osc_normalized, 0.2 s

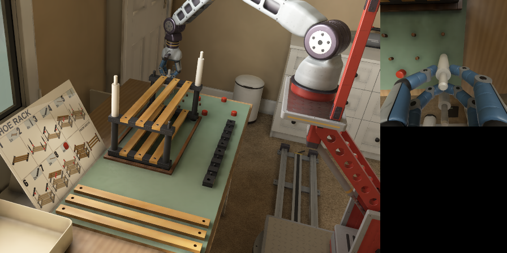R 804 -300 123, 0 -1 -100, 100 0 0, 18, tips 18 -17 146, 18 17 146, -18 6 142, -18 -5 142. Base. Camera 327 1425 855, 17 -86 -49, -96 -25 11

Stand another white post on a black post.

[0.000, 0.003, 0.095, 0.000, 0.000, 0.000, 0.95, 0.000, 0.000, 0.000, 0.000, 0.000, 0.000, 0.000, 0.000, 0.000, 0.000, 0.000, 0.000, 0.000, 0.000, 0.000]
